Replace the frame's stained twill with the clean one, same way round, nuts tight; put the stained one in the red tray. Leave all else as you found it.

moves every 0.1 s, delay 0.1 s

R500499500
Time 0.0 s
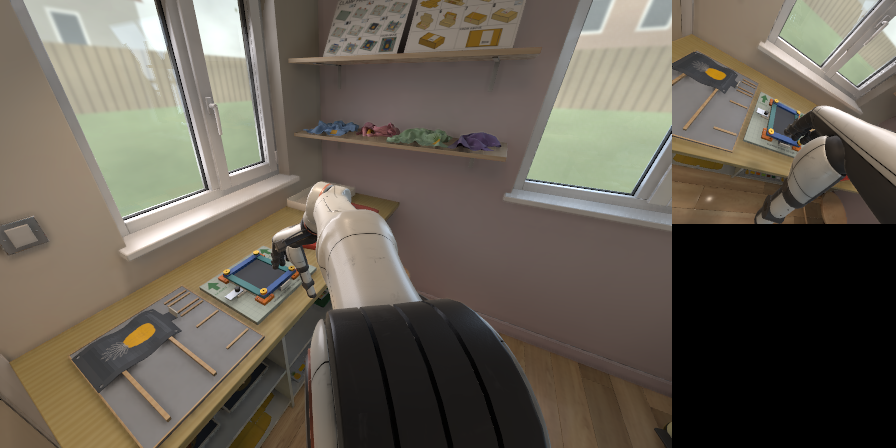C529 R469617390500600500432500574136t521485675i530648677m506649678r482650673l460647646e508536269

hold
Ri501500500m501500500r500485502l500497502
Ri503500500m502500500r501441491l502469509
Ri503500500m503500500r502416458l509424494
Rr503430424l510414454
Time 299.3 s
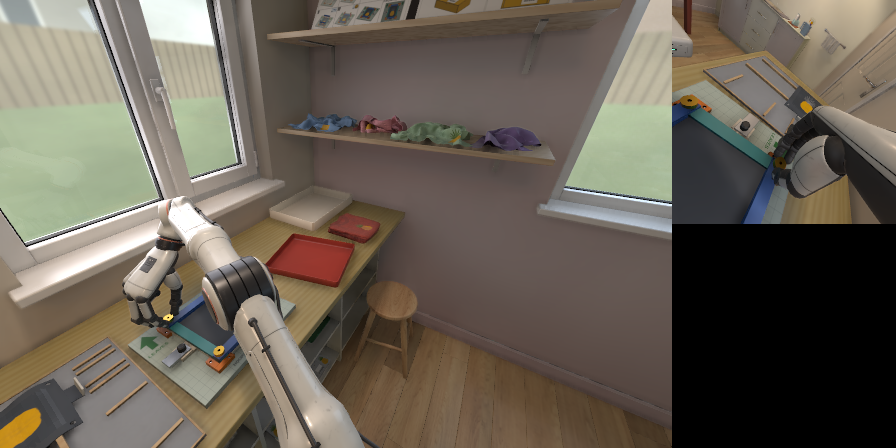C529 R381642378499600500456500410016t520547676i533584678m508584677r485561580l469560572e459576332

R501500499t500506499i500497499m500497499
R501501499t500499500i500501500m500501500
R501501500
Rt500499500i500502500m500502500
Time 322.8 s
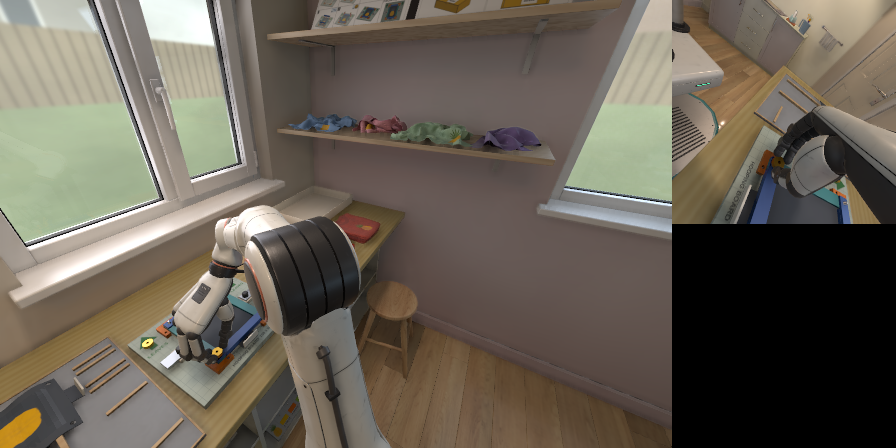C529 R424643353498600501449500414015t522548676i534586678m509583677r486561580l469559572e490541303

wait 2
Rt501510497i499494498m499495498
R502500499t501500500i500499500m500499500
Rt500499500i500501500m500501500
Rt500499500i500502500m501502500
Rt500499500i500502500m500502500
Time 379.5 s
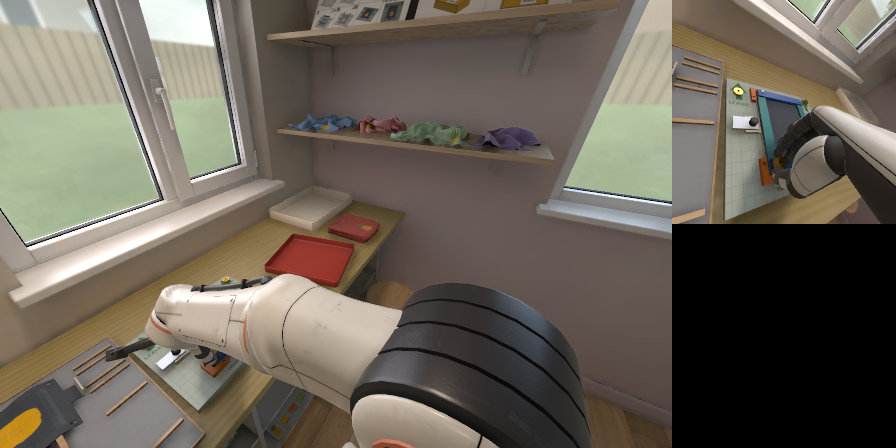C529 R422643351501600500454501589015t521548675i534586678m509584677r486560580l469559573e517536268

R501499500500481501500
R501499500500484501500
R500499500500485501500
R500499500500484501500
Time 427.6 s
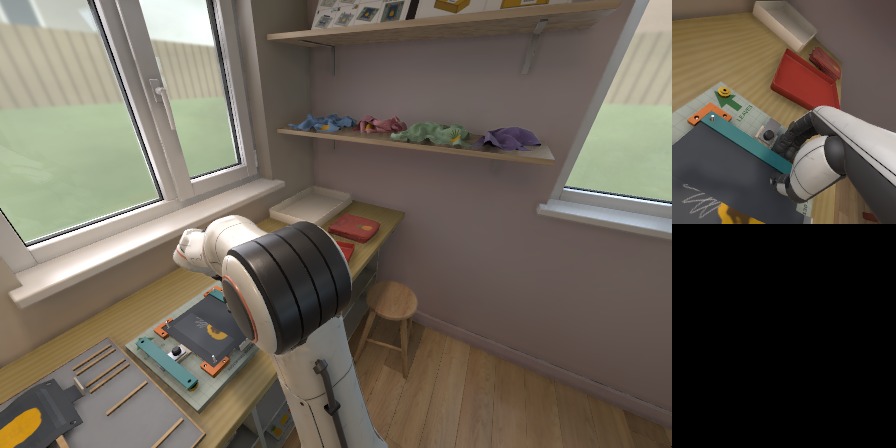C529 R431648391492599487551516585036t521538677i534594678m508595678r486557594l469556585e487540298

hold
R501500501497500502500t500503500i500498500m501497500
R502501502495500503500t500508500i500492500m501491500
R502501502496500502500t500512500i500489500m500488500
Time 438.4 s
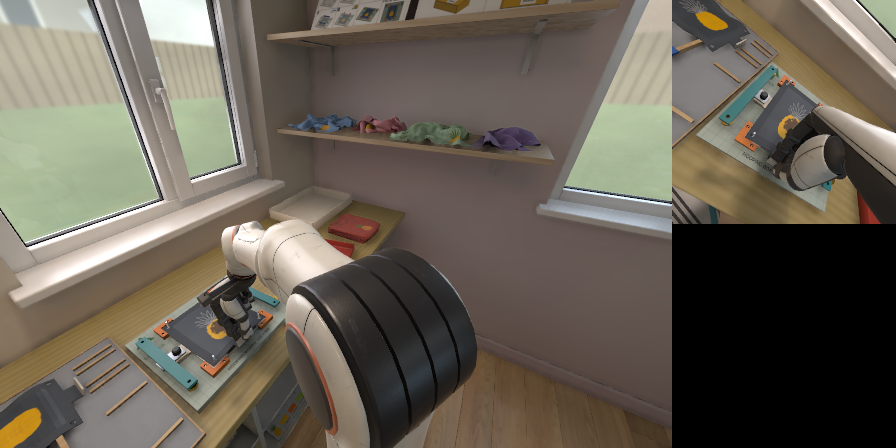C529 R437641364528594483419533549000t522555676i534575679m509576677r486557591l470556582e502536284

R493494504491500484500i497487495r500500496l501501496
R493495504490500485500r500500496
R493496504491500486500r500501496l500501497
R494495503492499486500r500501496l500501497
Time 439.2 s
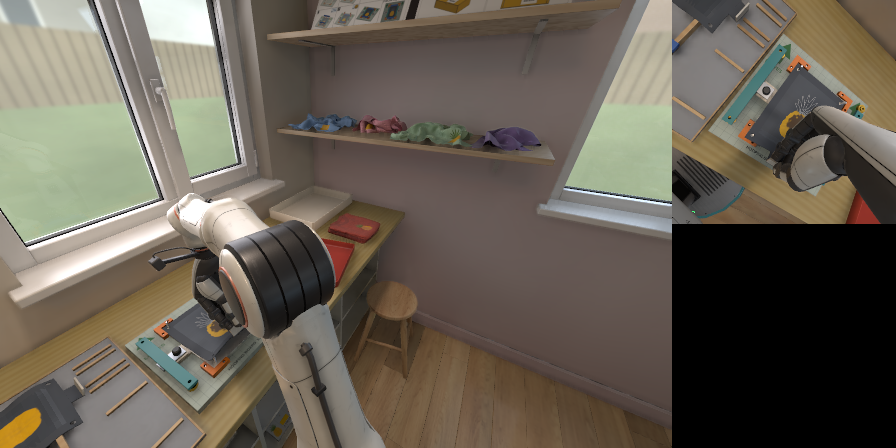C529 R432632366560572464439569537000t521556676i534575679m508576676r486558582l470558574e484543304

R494462504507500512500
R492462505507499513500
R490462506506500511500i496487495r500502499l500500499
R489462507505500509500
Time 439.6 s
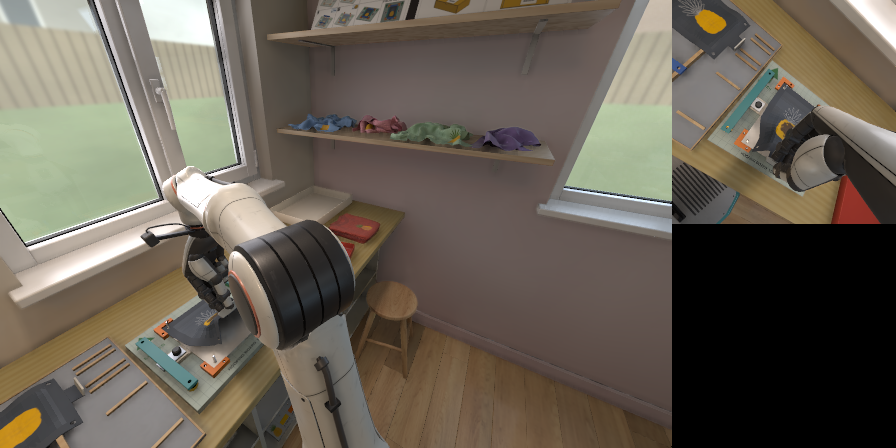C529 R428618369548583471429556543000t522556676i534575679m509575677r486559580l469559573e489540298

R491463506504500507500
R494464504503500506500
R494463503504500507500
R493461504505500509500
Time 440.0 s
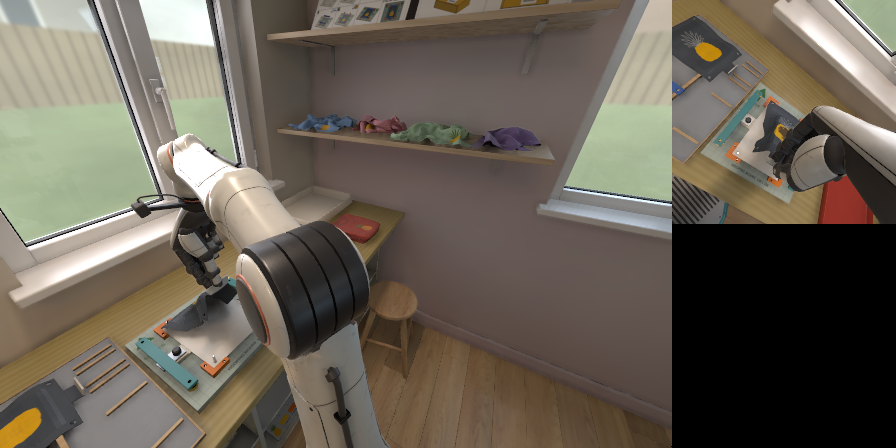C529 R424602372538590477423544546000t521556676i533575679m509575677r486561580l469559572e492539296

R492461505506500510500
R492464505506500510500
R496479503504500507500
R499493501
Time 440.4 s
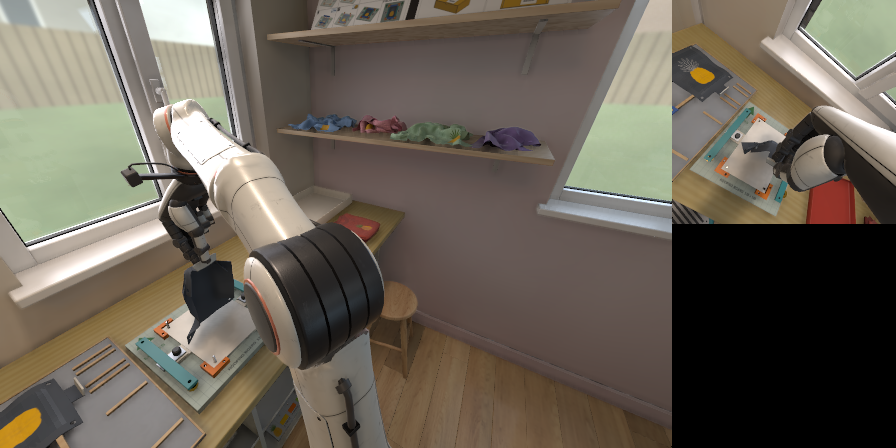C529 R419586374525596485418529549000t521556676i533574678m509576677r486561580l469559572e494538293

hold
hold
R510498512502499503500
R520496526504499507500
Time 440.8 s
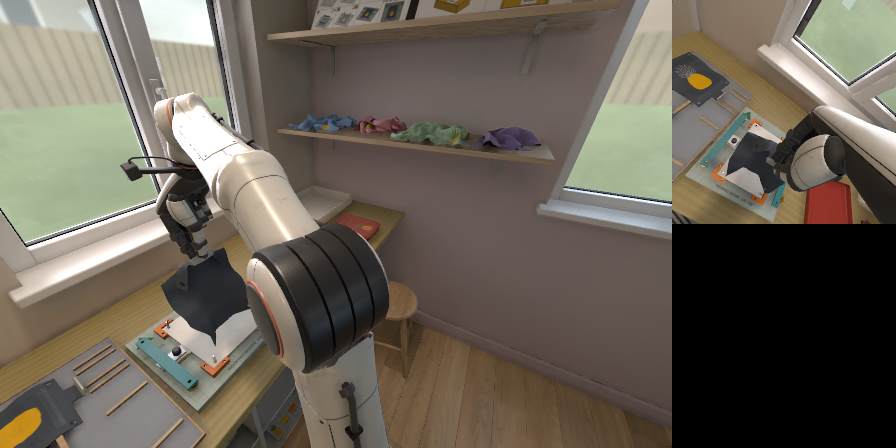C529 R419584375522597487417526549000t521556676i533574678m509576677r486561580l469559572e496538292

R529495537506499511500
R532495542507498512500
R533495545507498513500
R533496546507498513500
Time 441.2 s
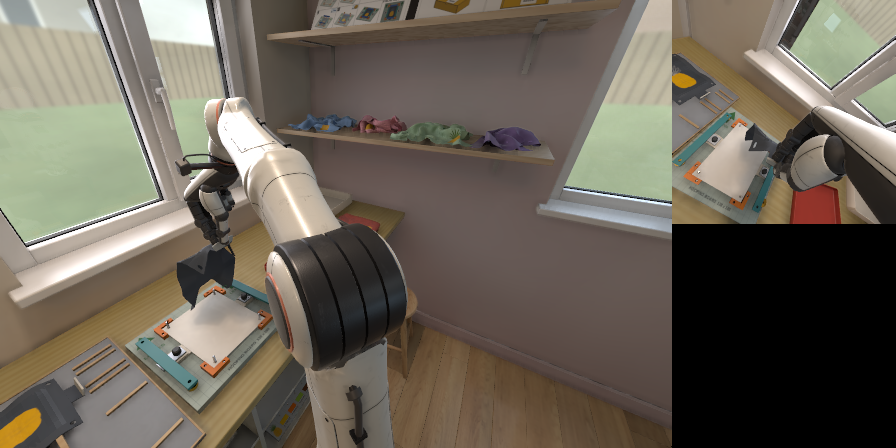C529 R428583390509599495413511549000t521556676i533574678m509576677r486561580l469559572e499537292

R533498546508498513500
R530501546508498513500
R528506548508498514500
R525510548507498514500
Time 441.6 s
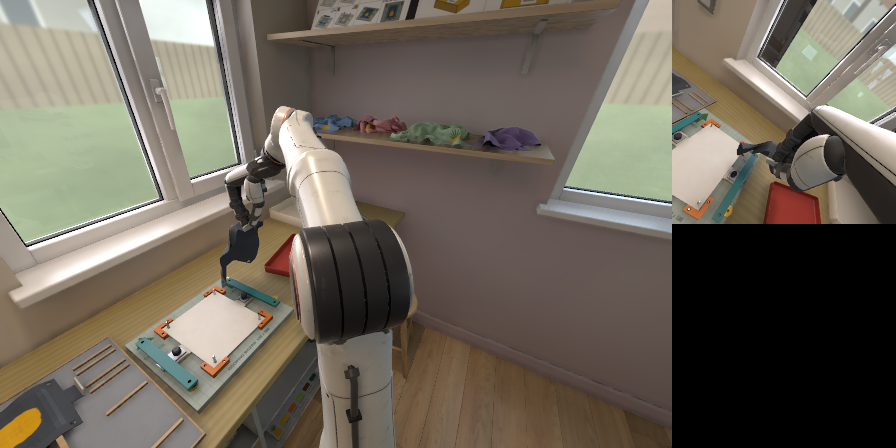C529 R442582414487599507412485544000t521556676i533574678m509576677r486561580l469559572e503539301

R523514548507498514500
R521516548507498515500
R520518549507498515500
R519518549507498515500
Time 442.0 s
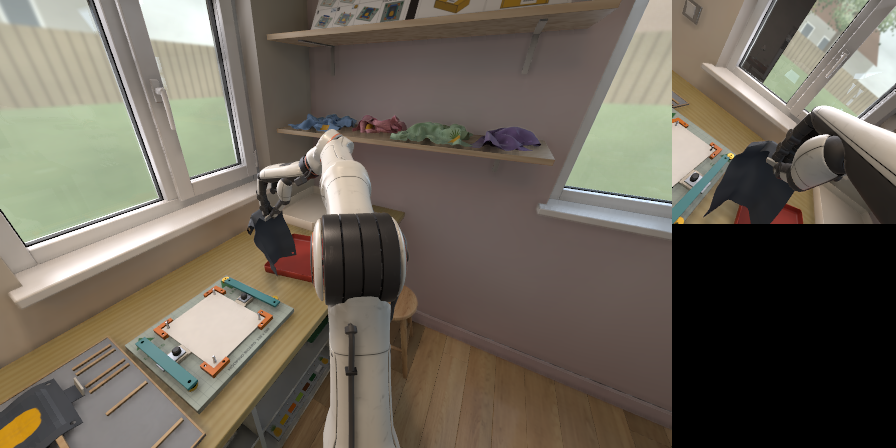C529 R449587433468594514415465539000t521556676i533574678m509576677r486561580l469559572e506543313

R518518548507499515500
R518518548507499515500
R517518545507498514500
R516519542506498513500
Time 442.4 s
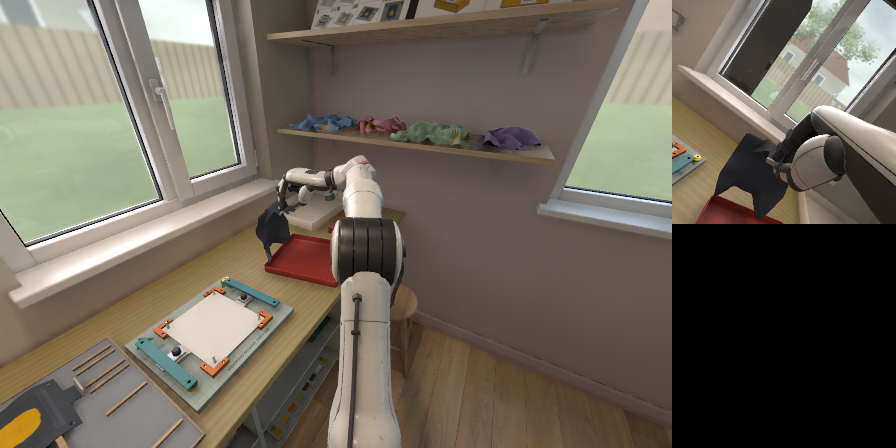C529 R457593455448583521424444532000t521556676i533574678m509576677r486561580l469559572e511556333

R514525528504499508500
R513535512501500501500
R519535497498500494500
R530531488495500488500
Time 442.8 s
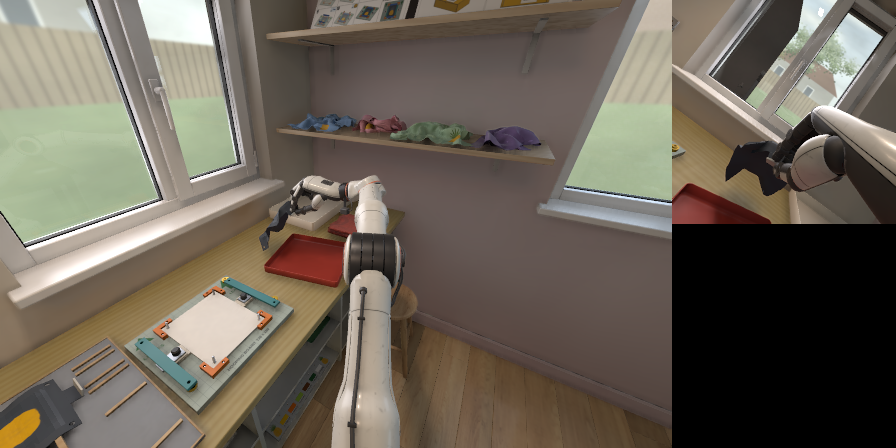C529 R463605468439575524430434528000t521556676i533574678m509576677r486561580l469559572e516571346

R537526484494500485500t504521493m499492496
R538527483494500484500
R536530484494500483500
R534533485493499483500
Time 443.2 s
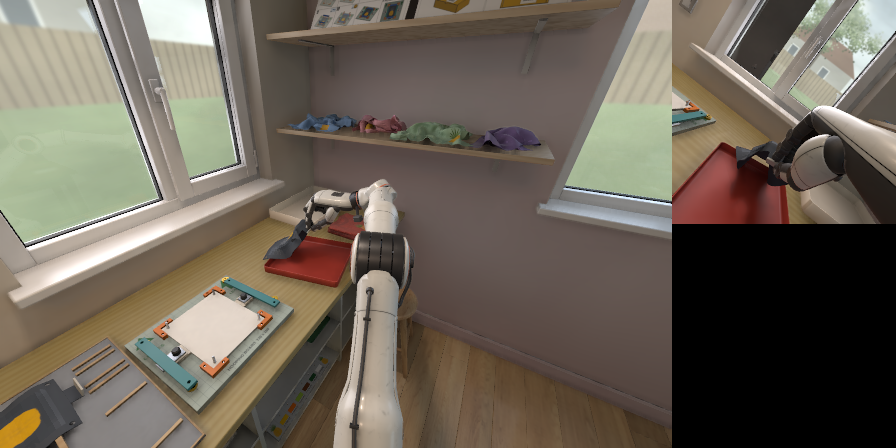C529 R481621462458589517417454533000t521556676i533574679m508576677r486561580l469559572e520568343

R530535487493499483500
R526537488493500484500
R520537490494500485500
R516538491495500487500
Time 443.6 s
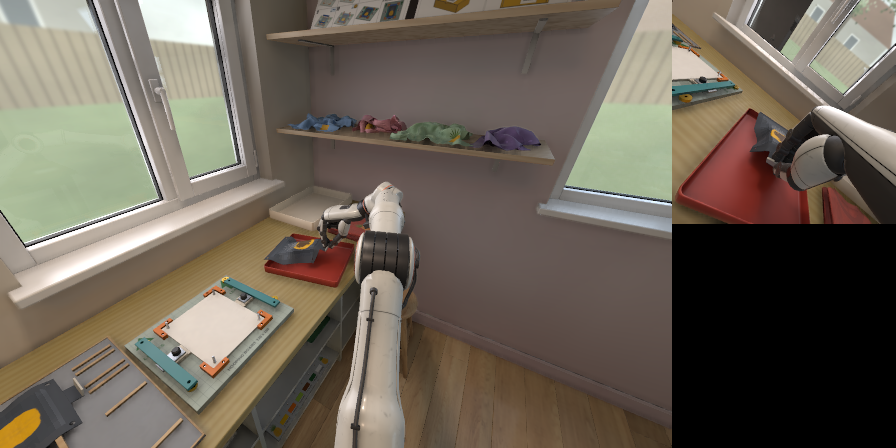C529 R494635457477597509410475536000t521556676i533574679m508576677r486561580l469559572e521569343

R511533494496500490500
R506525496498499494500
R502514498499499497500
hold
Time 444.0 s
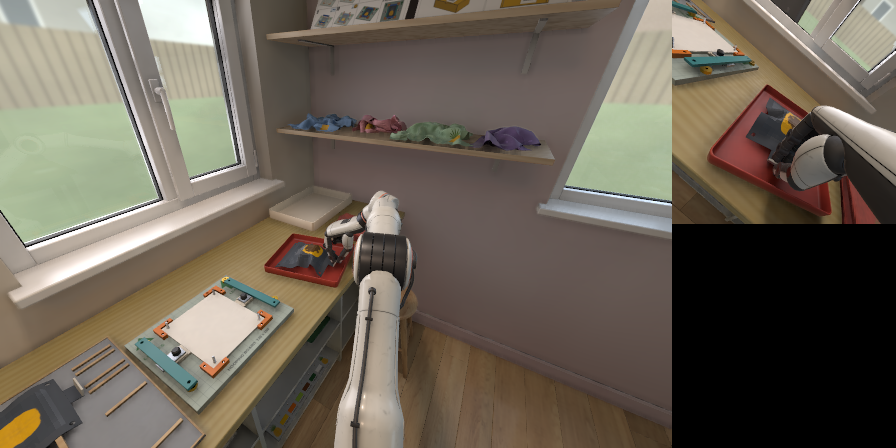C529 R500651454491600503407491536000t521555677i533574678m508575676r486561580l469559572e520571345

hold
R498502499t503520493i498489496m500494498
R497502500t501509497i499495498m500497499
R496502500t500499500i500501500m500501500
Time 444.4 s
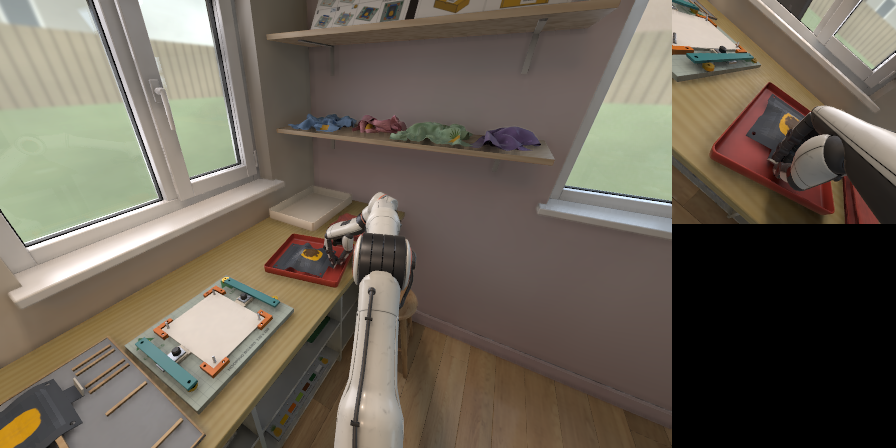C529 R500651454492600503407491536000t521555677i533574678m508575676r486561580l469559572e520571345

R495502500
R494502501t500499500i500502500m500502500
R495499501t500499500i500503500m500503500
R498487499502500505500t500497500i500505500m500504500
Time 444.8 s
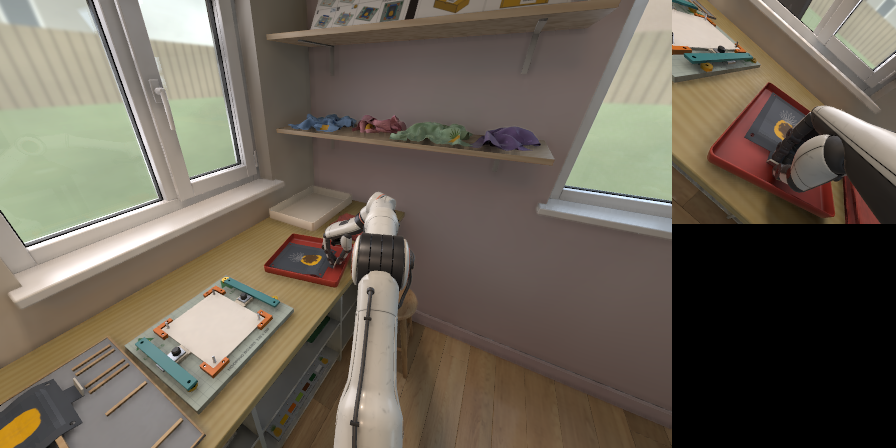C529 R498651455492600503407492536002t521552677i533575678m508576676r486561580l469559572e519571346

R501472497504500509500t501491500i500512500m500511501r500497504l501498505
R505461490504499510500t501489499i500513500m500512501r500496506
R504459481503498508500t500493500m500508501r500498509l501497509
R492467472502495505500t500498500r500499505
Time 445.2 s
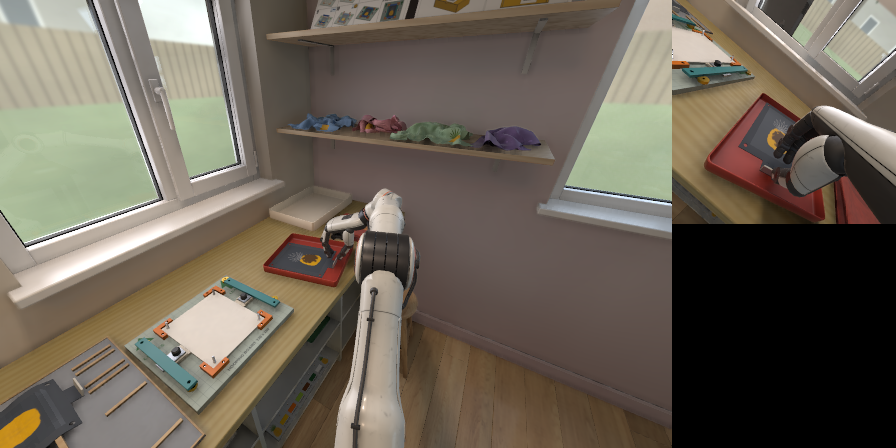C529 R499639452481598508408479534024t521543676i533588678m509589677r486558585l469557577e522565340

R475478466500492501500i501501500l500500504
R461489466499491499500r500500503l501500503
R454494469498491498500m500501500r500500503
R452497470498491498500r500500503l501500502
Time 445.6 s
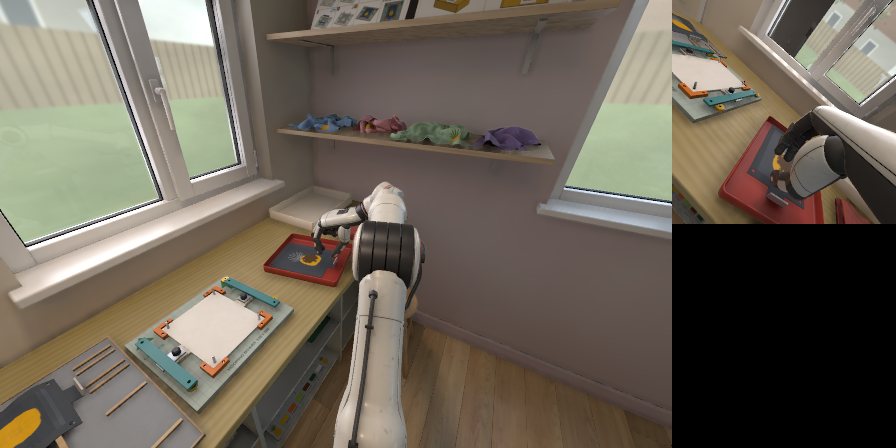C529 R487631439478597507406477524026t521542677i534590678m509590678r486557590l470556583e516555331

R452498470499490499500r500500503l500500501
R451497470499490499500l500500501
R452497471499491499500
R452498471499491499500
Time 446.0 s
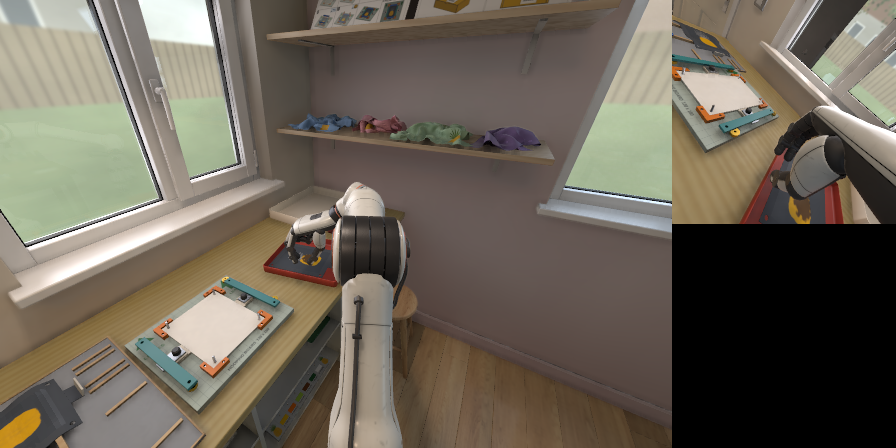C529 R468631428480598504403480512027t521542677i534590678m509590678r486557593l470556584e510551327

R452498470499491499500
R453497470499491499500
R453498470500490500500
R454499470500490500500
